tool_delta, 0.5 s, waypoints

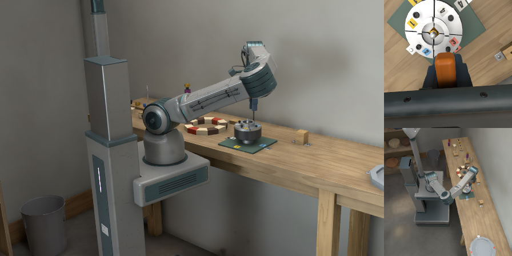R 220 577 1936, -1 100 0, -22 0 97, 17. Base. Camera 720, -1 32 95, 100 4 0

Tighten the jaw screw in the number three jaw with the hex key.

R499503501500499623483
